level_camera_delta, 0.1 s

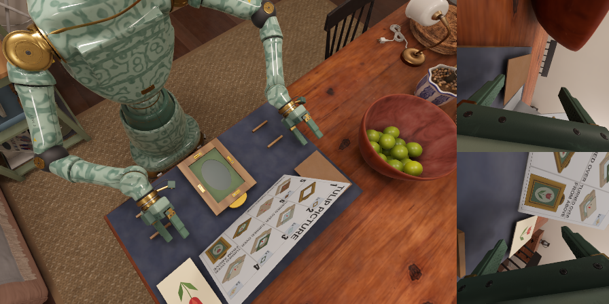R -143 784 66, 59 39 -71, 59 -81 5, 100. L 322 786 406, 61 28 -74, 16 -96 -22, 99. Base. Camera 886, 2 91 41, 100 -2 0

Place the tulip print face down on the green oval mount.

R501498468517514464500 L500500500 B500500500
